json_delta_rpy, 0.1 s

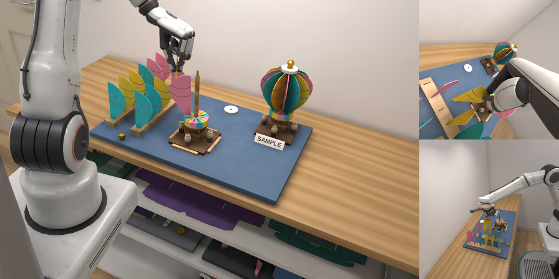R 646 -28 1078, -14 -6 -99, 30 -95 2, 0, tips 21 56 177, 23 74 179, 9 64 90, -14 60 80, -31 59 72. Base. Camera -405 -441 1613, 78 21 -59, 30 -95 5

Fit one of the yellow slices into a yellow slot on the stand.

{"arm": {"position": {"x": -4.8, "y": -2.4, "z": 2.6}, "rotation": {"roll": 0.5, "pitch": -0.2, "yaw": -6.8}}}
